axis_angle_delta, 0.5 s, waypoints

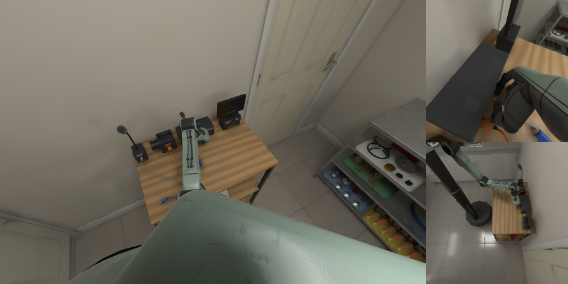R 356 -615 896, 45 1 -89, -66 -67 -34, 7, tips 19 38 128, 29 76 131, 8 53 81, -14 50 72. Base. Head -71 53. Camera 54 -70 1694, 20 -57 -80, -95 -32 0

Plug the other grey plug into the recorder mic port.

position: -0.8 0.9 0.0; rotation: -0.01 0.00 -1.00 4.2; gripper: 1.1; thumb: 0.3 -0.4 0.0; index: -0.5 0.2 0.0; middle: 0.0 0.0 0.9; ring: 0.0 -0.1 0.7
base: 0.0 0.0 0.0
